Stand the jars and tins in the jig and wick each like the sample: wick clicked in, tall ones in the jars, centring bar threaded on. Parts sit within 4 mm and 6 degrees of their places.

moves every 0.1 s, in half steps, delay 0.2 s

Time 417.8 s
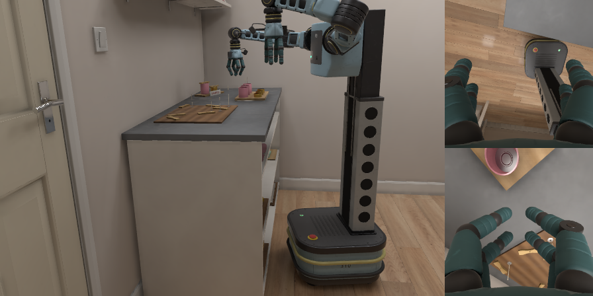C516 R522546808500600501565501424016t518484631i519516631m481516631r481484631e598502816 L552520619500600500499500600112t519566631i519434631m481434631r481566631e606486568

R459498356
R459500358e418492451
R461500362e422488448
R462500371e422490442
R470498395
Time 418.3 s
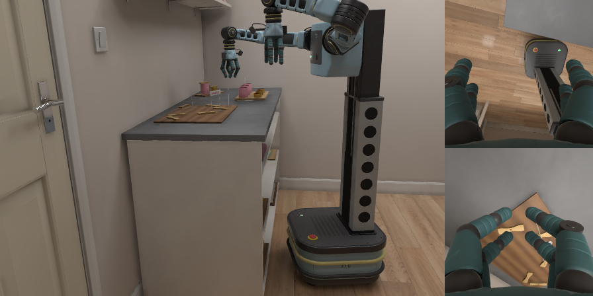C516 R513546776500600501565500424016t518484631i519516631m481516631r481484631e583502809 L552520619500600500499500600112t519566631i519434631m481434631r481566631e606486568

R480498424
R489498457
hold
hold
hold
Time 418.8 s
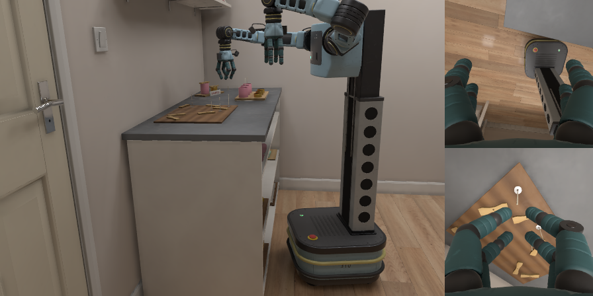C516 R508546757500600500565500424016t518484631i519516631m481516631r481484631e572500800 L552520618500600500499500600112t519566631i519434631m481434631r481566631e606487569

hold
hold
hold
R502500502
R502500504
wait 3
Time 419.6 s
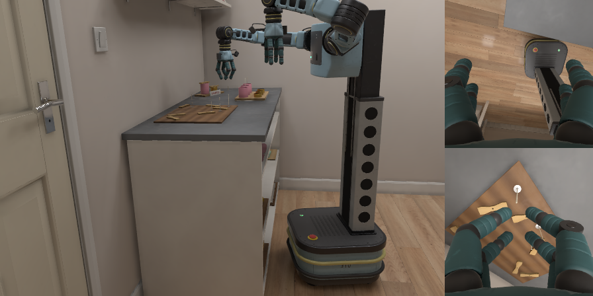C516 R508546757500600500565500424016t518484631i519516631m481516631r481484631e571500799 L552520618500600500499500600112t519566631i519434631m481434631r481566631e606487569

hold
R500510500
R498524500
R498550500
R498568500
R500568500
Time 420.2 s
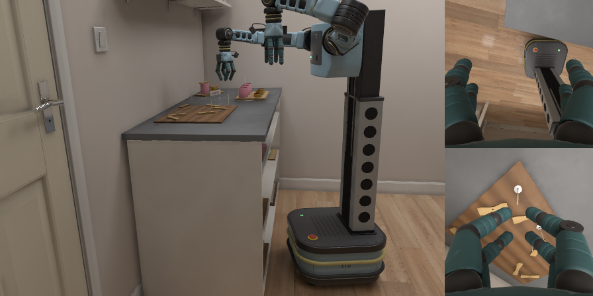C516 R507549758500600500565500424016t518484631i519516631m481516631r481484631e571501799 L552520618500600500499500600112t519566631i519434631m481434631r481566631e606487569

R502554500
R502530500
hold
hold
hold
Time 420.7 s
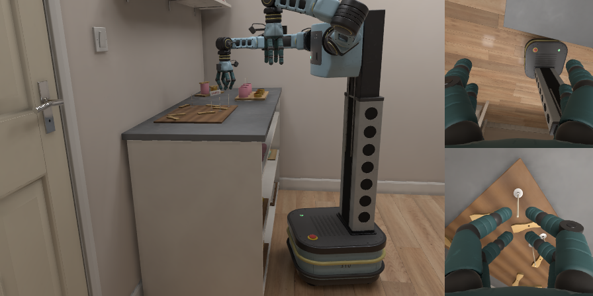C516 R507560758500600500565500424016t518484631i519516631m481516631r481484631e571505799 L552520619500600500499500600112t519566631i519434631m481434631r481566631e606487569

Rt500505500i500494500m500496500r500504500
hold
Rt500505500i500494500m500496500r500504500
Rt500505500i500494500m500495500r500504500
Rt500505500i500494500r500504500
Rt500505500i500494500m500495500r500504500
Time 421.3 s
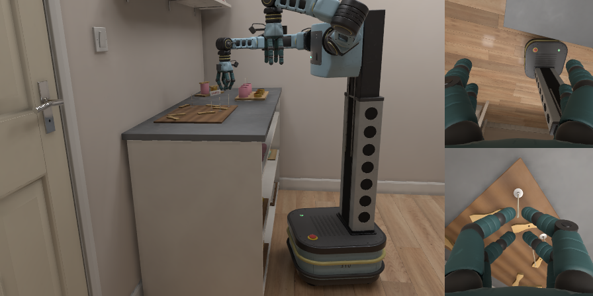C516 R507560758500600500565500424006t518489631i519511631m481513631r481487631e571505800 L552520619500600500499500600112t519566631i519434631m481434631r481566631e606487569

R502498500t500500499i500499499m500495500r500504500
R502486500t500500499m500495500r500504500
R502468500t500502499i500497498m500498500
R502436500i500495499r500500499
R504408502t500503500m500500499r500500499
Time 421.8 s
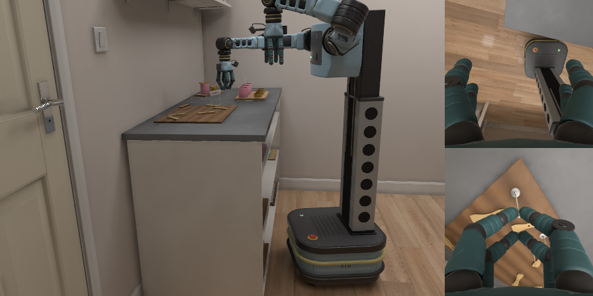C516 R507560758500600500565500424001t518491631i519508632m481507631r481492631e571505800 L552520619500600500499500600112t519566631i519434631m481434631r481566631e606487569

R507390511
R512386525
R520402550
R528426574
R538456599
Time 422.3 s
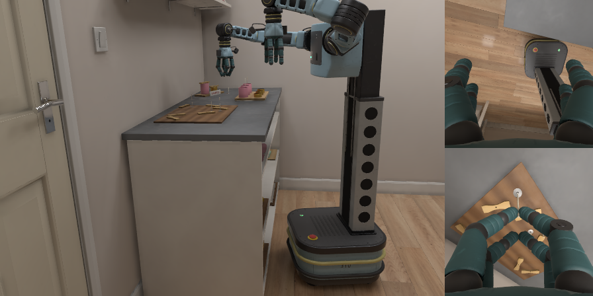C516 R508540760500600500565500424000t518492632i519507632m481507631r481492631e572500800 L552520618500600500499500600112t519566631i519434631m481434631r481566631e606487569

R545478618
R548490626
R550496628e575504546
R550500628e571504540
R550500628e568504533
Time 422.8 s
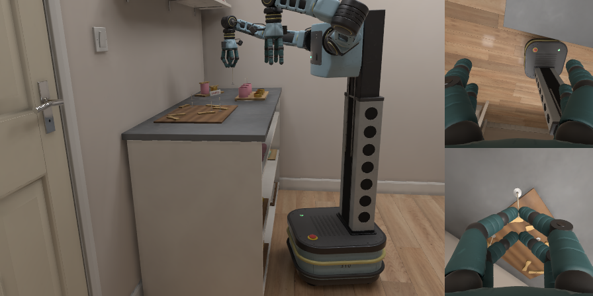C516 R515532781500600499565500424000t518492632i519507632m481507631r481492631e582498808 L552520619500600500499500600112t519566631i519434631m481434631r481566631e606487569

R548500628e562506527
R548500628
R546500624
R545500616
R537498591
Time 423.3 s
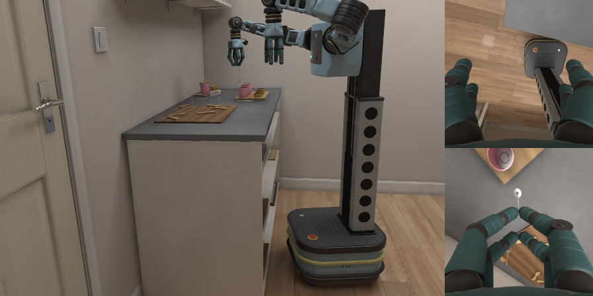C516 R523532805500600499565500424000t518492632i519507632m481507631r481492631e596499815 L552520619500600500499500600112t519566631i519434631m481434631r481566631e606486568

R527498564
R515498535
hold
hold
hold
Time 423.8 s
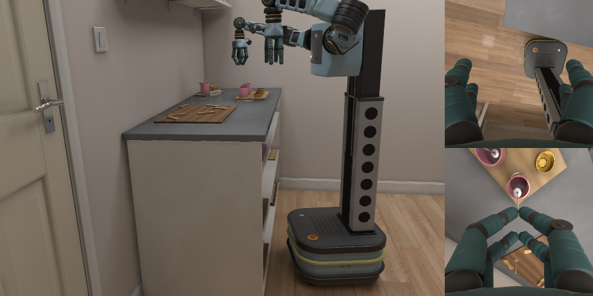C516 R530532823500600499565500424000t518492632i519507632m481507631r481492631e603500818 L552520619500600500499500600112t519566631i519434631m481434631r481566631e606486568

hold
hold
hold
R502498496
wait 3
R504512496
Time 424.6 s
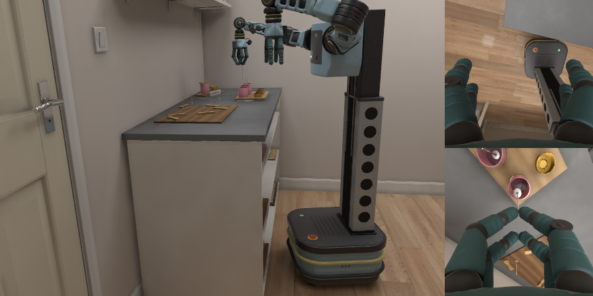C516 R530532824500600500565500424000t518492632i519507632m481507631r481492631e603500818 L552520619500600500499500600112t519566631i519434631m481434631r481566631e606486568

R504528494
R504558494
R502584494
R502600496
R504602498
R504582498
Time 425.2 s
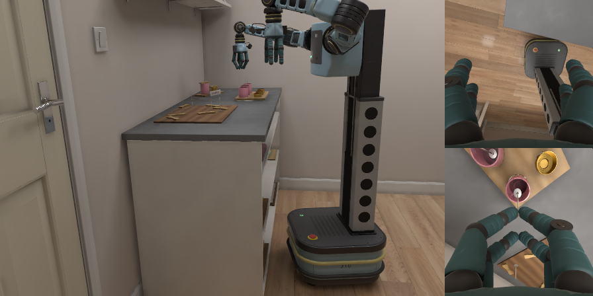C516 R530540823500600500565500424000t518492632i519507632m481507631r481492631e605501818 L552520619500600500499500600112t519566631i519434631m481434631r481566631e606486568

R504560498
R502538498
R502526500
R502516500
hold
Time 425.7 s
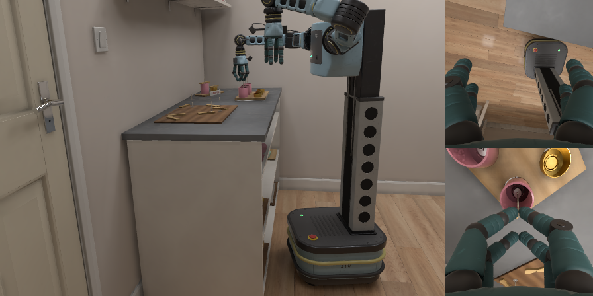C516 R530557823500600500565500424000t518492632i519507632m481507631r481492631e607504819 L552520619500600500499500600112t519566631i519434631m481434631r481566631e606486568

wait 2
Rt500502499i500497499
Rt500501500i500499500
Rt500499500i500501500m500501500r500499500
Rt500496500i500503500m500504500r500496500
R502498498t500494500i500505500m500506500r500494500
Rt500492499i500510499m500508500r500493500
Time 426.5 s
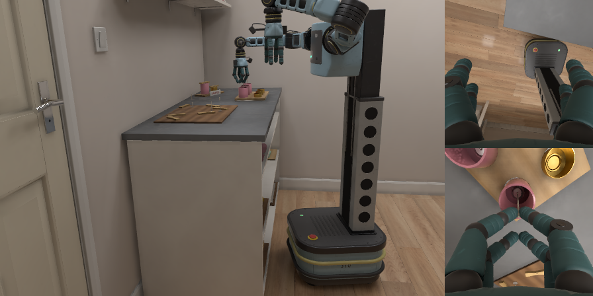C516 R530559823500600500565500424000t518492632i519508632m481507631r481492631e607504819 L552520619500600500499500600112t519566631i519434631m481434631r481566631e606486568

Ri500507499
Rt500497499
R502496498
R502486500t500501500
R500474500
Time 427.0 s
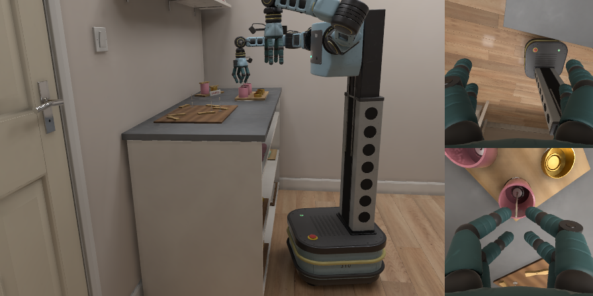C516 R530559823500600500565500424017t518483631i519516632m481515631r481485631e607504819 L552520619500600500499500600112t519566631i519434631m481434631r481566631e606486568

R498466504
R493466509
R487474517
R484486521
R487494517
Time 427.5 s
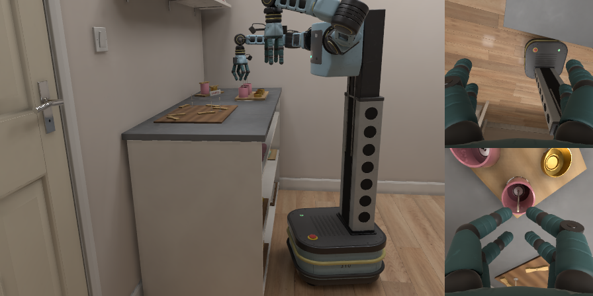C516 R530554824500600500565500424016t518484631i519517631m481516631r481484631e606503818 L552520619500600500499500600112t519566631i519434631m481434631r481566631e606486568

R493498509
hold
hold
hold
R500500498
R500504498
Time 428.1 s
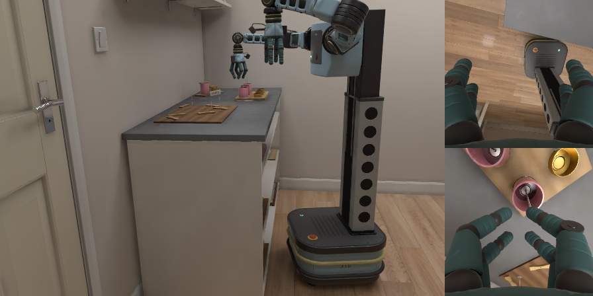C516 R527553827500600500565500424016t518484631i519517631m481516631r481484631e603503818 L552520619500600500499500600112t519566631i519434631m481434631r481566631e606486568

R500506500
R502506500
R504508498
R504512496
R504514494
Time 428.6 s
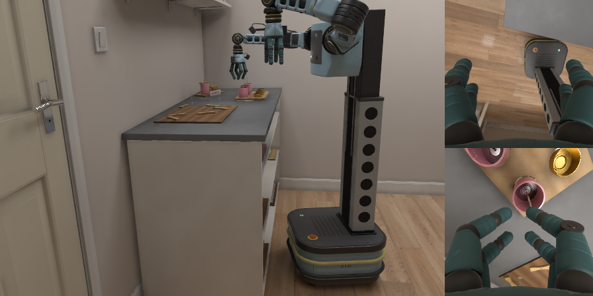C516 R527554827500600500565500424016t518484631i519517631m481516631r481484631e603503818 L552520619500600500499500600112t519566631i519434631m481434631r481566631e606486568

R504514496
Ri500502501
R502512500
Ri500505502
R502508502i500506503
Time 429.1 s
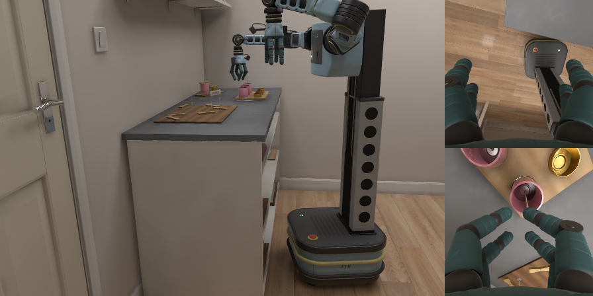C516 R528555826500600500565500424012t518484631i519512629m481516631r481484631e603504818 L552520618500600500499500600112t519566631i519434631m481434631r481566631e606486568

R500498504i500507503
R498490506i500508504
R500484502
R504482498i500506502
R513486487i500501500
R520494480i500498499
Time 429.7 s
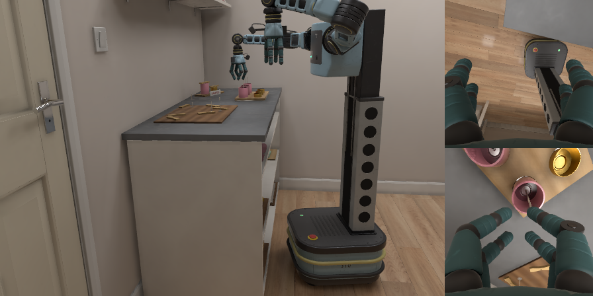C516 R527554826500600500565500424018t518484631i519519632m481516631r481484631e603504818 L552520619500600500499500600112t519566631i519434631m481434631r481566631e606486568

R520512480i500496498
R513528487i500497499
R507536493
R504534498
R502522498
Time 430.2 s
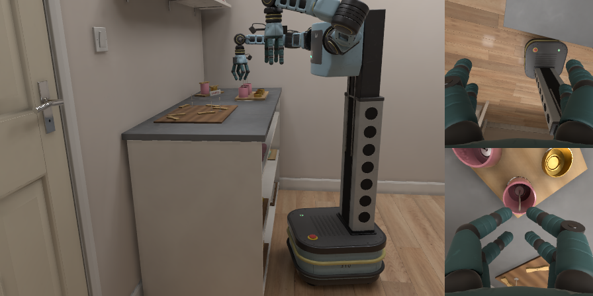C516 R530555824500600500565500424016t518484631i519517631m481516631r481484631e606504818 L552520619500600500499500600112t519566631i519434631m481434631r481566631e606486568

hold
hold
hold
Rt500505500i500495500m500496500r500504500
hold
Ri500495500m500496500
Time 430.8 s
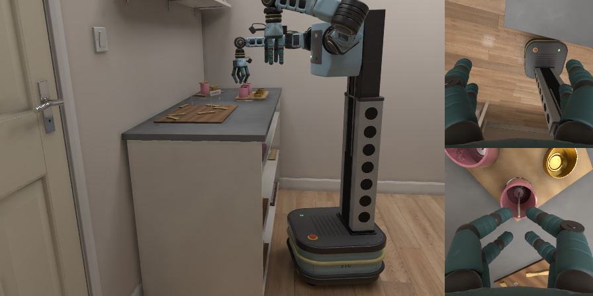C516 R530559823500600500565500424016t518484631i519516631m481516631r481484631e606504818 L552520619500600500499500600112t519566631i519434631m481434631r481566631e606486568

Rt500505500i500495500m500496500r500504500
Rt500505500i500495500m500496500r500504500
Rt500505500i500495500m500496500r500504500
Rt500504500i500495500m500496500r500504500
Rt500499500i500500499m500496501r500504501
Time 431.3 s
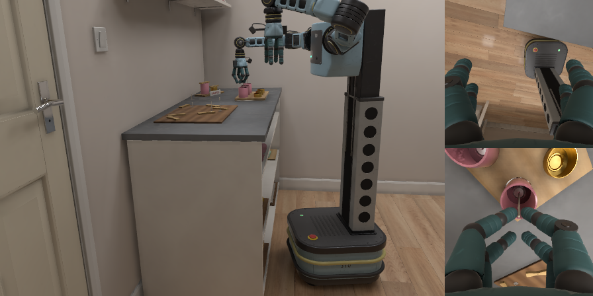C516 R530559823500600500565500424002t518492631i519509631m481510631r481489631e606504818 L552520619500600500499500600112t519566631i519434631m481434631r481566631e606486568

Ri500500499m500496500r500504500
Rt500504499i500495498m500498499r500502499
Rt500506498i500492497m500496497r500503497
R502494498
R502490498r500503498
Ri500493498
R502492500m500497499
hold
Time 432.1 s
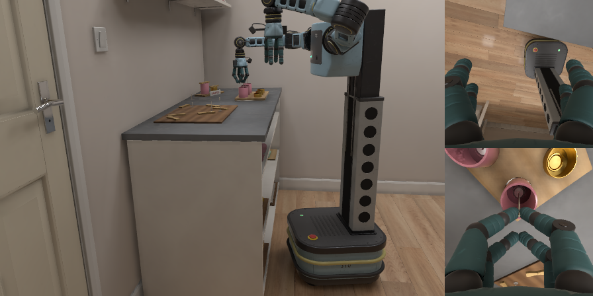C516 R530559823500600500565500424000t518493631i519508631m481506630r481493630e606504818 L552520619500600500499500600112t519566631i519434631m481434631r481566631e606486568

hold
hold
hold
R502502498
R502506498
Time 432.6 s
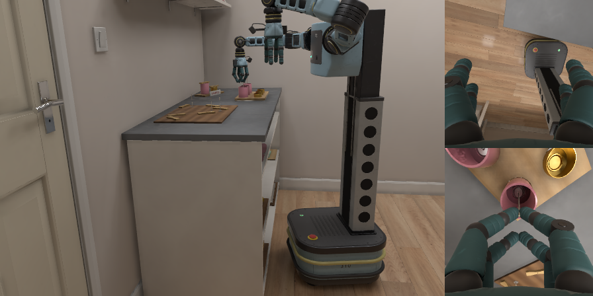C516 R530558824500600500565500424000t518493631i519508632m481506630r481493630e606504818 L552520619500600500499500600112t519566631i519434631m481434631r481566631e606486568

R502506498
hold
R502500498
hold
hold
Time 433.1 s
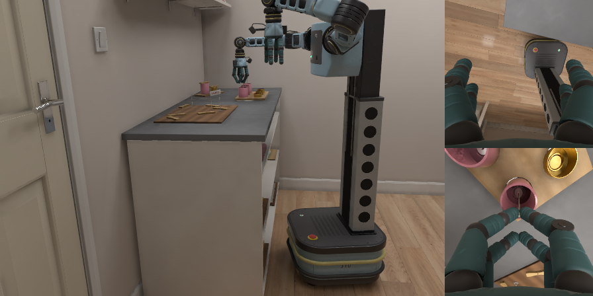C516 R530559823500600500565500424000t518493631i519507632m481506630r481493630e606504818 L552520619500600500499500600112t519566631i519434631m481434631r481566631e606486568

Rt500502499i500496498m500499499r500502499
Rt500501500i500501500m500499500r500499500
Rt500498500i500502500m500502500r500498500
Rt500496500i500504500m500504500r500496500
Rt500490499i500509499m500508500r500492500
Ri500508499r500494500
Rt500495500i500505500m500506501r500495501
hold
R502492498
R502482498m500501500
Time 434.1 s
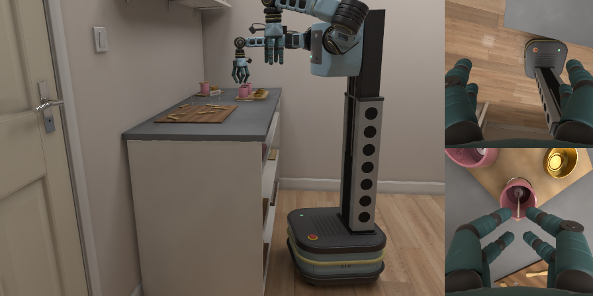C516 R530559823500600500565500424017t518483631i519516631m481515631r481485631e606504818 L552520619500600500499500600112t519566631i519434631m481434631r481566631e606486568

R502466500
R500450500
R492448505500496500500
R477458514500492500500
R456474527500484500500e443490485 Le500500500
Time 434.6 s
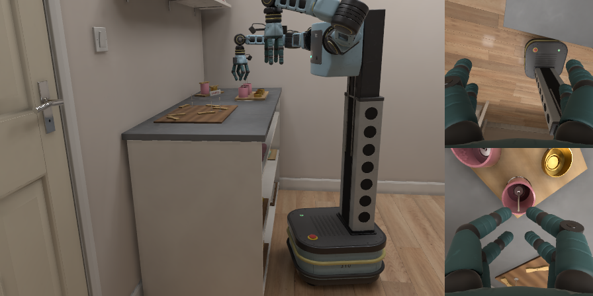C516 R530555824500600500565500424017t518484631i519517632m481516631r481484631e606504818 L552520619500600500499500600112t519566631i519434631m481434631r481566631e606486568

R433488541500478500500
R426494544502476500500
R439498537502478500500
R460498525
R481498513502492502500
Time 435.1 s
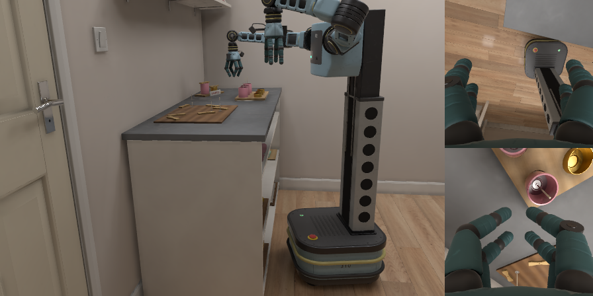C516 R519550830501600499574499433017t518484631i519517632m481516631r481484631e595502815 L552520619500600500499500600112t519566631i519434631m481434631r481566631e606486568

hold
hold
hold
hold
B501501504
B506505516
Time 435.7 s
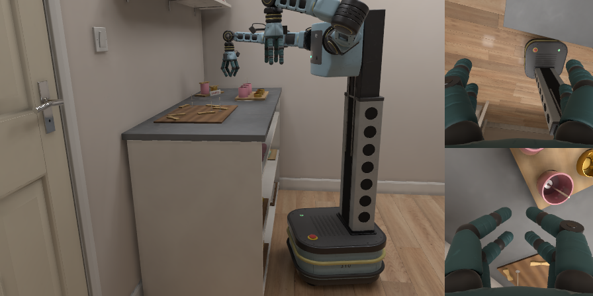C516 R515549832500600500577500436017t518484631i519517632m481516631r481484631e588501812 L552520619500600500499500600112t519566631i519434631m481434631r481566631e606486568

B513510534
B518514551
B522518562
B524520568
B525521568
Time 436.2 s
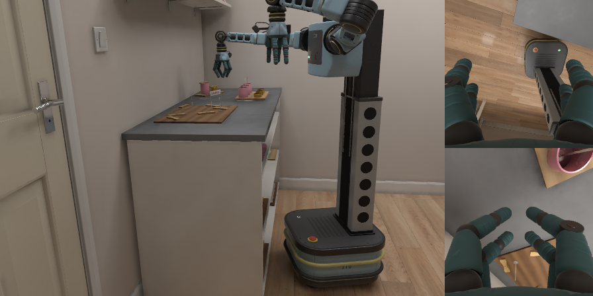C516 R499550818500600499582500443017t518484631i519517632m481516631r481484631e574501804 L554520609500600500490500599112t519566631i519434631m481434631r481566631e612486563

B523519563
B519515553
B513511538
B507506520
hold
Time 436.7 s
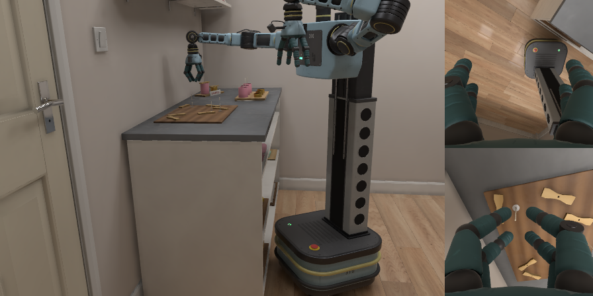C516 R463549772500600500593500463017t518484631i519517632m481516631r481484631e539501776 L564520580500600500468500595112t519566631i519434631m481434631r481566631e631486550

hold
hold
hold
hold
hold
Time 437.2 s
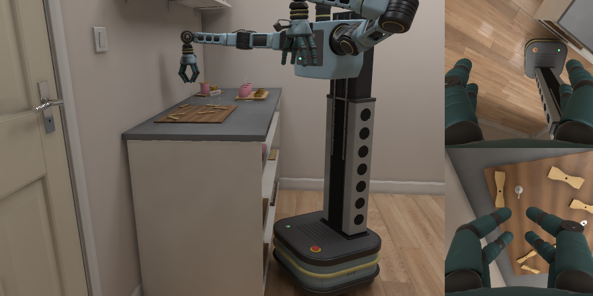C516 R459550765500600500594500467017t518484631i519517632m481516631r481484631e535501771 L567520577500600500464500593112t519566631i519434631m481434631r481566631e635486548

hold
hold
hold
hold
hold
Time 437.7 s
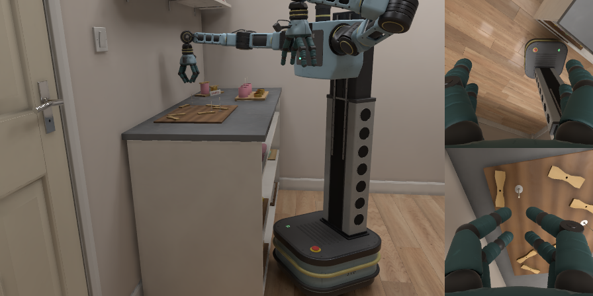C516 R459550765500600500594500467017t518484631i519517632m481516631r481484631e535501771 L567520577500600500464500593112t519566631i519434631m481434631r481566631e634486548

R502508498
R504522498
R504546498
R502568496
R502582496
R502586498
